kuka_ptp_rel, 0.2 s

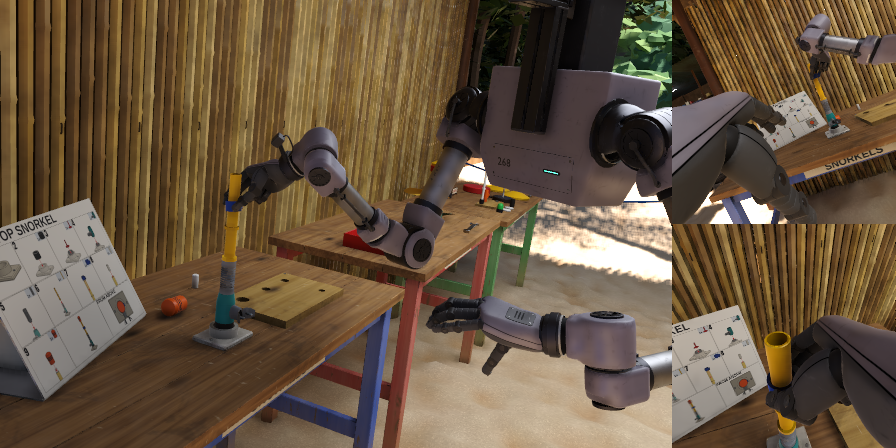R joints 22 -4 108 -43 -90 89, 560 -366 310, 63 -4 -78, -2 -100 3, 24, tips 17 27 124, 22 65 125, 5 66 124, -12 43 56, -28 40 51. L joints -13 32 101 -72 57 108, 391 181 202, 17 -64 -75, -52 59 -62, 96, tips 15 12 123, 26 -105 124, 5 -106 125, -16 -106 122, -40 -102 103. Torso joints 489. Base. Camera 1113 832 587, -55 -80 -22, -83 54 11

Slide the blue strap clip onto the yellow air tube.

R: PTP_REL {A1 -1.13, A2 0.30, A3 -0.63, A4 0.27, A5 1.31, A6 1.21}
R: GRIP(9.2)
L: PTP_REL {A1 0.11, A2 -0.10, A3 -0.06, A4 -0.10, A5 0.06, A6 0.04}
